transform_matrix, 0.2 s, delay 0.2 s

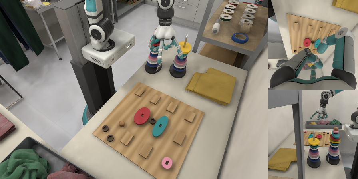R 453 48 319, 16 -14 -98, 74 -64 21, 140, tips 0 28 100, 26 -8 108, 60 83 140, -60 83 140, -26 -8 108. Base. Camera 719 -626 842, -37 54 -76, 83 56 0
matrix: 0.652 0.741 0.162 0.453 0.758 -0.638 -0.135 0.048 0.003 0.211 -0.977 0.319; gripper: 0.140; thumb: 0.000 0.028 0.100; index: 0.026 -0.008 0.108; middle: 0.060 0.083 0.140; ring: -0.060 0.083 0.140; little: -0.026 -0.008 0.108
base: 0.000 0.000 0.000

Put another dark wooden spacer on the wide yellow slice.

matrix: 0.530 0.819 0.218 0.451 0.848 -0.513 -0.136 -0.049 0.000 0.257 -0.966 0.300; index: 0.025 -0.008 0.109; middle: 0.061 0.084 0.139; ring: -0.061 0.084 0.139; little: -0.025 -0.008 0.109
